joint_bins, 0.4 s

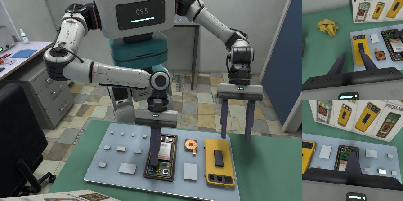R joints 81 19 -100 89 -131 86 107, 583 -128 43, 48 -28 -83, -51 -86 0, 0. L joints 52 35 -49 94 -129 69 12, 627 140 92, 53 -31 -79, -51 -86 0, 62. Torso joints 370. Base. Camera 931 -235 585, -74 24 -62, 34 94 -6

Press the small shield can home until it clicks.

124 127 126 125 124 124 129 0 128 127 128 127 128 128 127 123 128 128 128 128
